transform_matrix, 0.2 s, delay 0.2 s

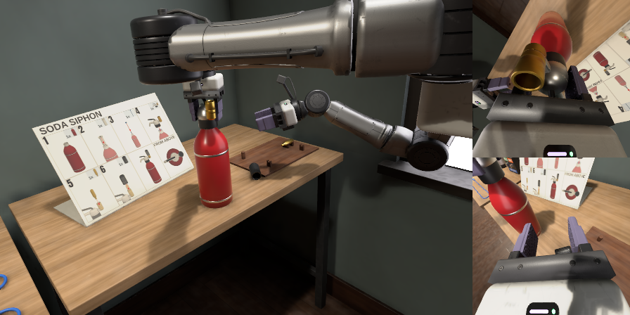R 577 -69 198, 72 65 -24, 67 -74 1, 54. L 605 118 264, 0 -1 -100, 88 48 0, 52. Base. Camera -56 693 518, 64 -65 -40, -73 -67 -8
right matrix: 0.167 0.672 0.721 0.577 0.169 -0.740 0.651 -0.069 0.971 0.013 -0.238 0.198; gripper: 0.054
left matrix: -0.476 0.879 -0.001 0.605 0.879 0.476 -0.006 0.118 -0.005 -0.004 -1.000 0.264; gripper: 0.052
base: 0.000 0.000 0.000

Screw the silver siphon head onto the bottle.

right matrix: 0.168 0.672 0.721 0.576 0.170 -0.740 0.651 -0.070 0.971 0.013 -0.239 0.197
left matrix: 0.238 0.971 -0.005 0.604 0.971 -0.238 -0.004 0.118 -0.005 -0.004 -1.000 0.250; gripper: 0.042
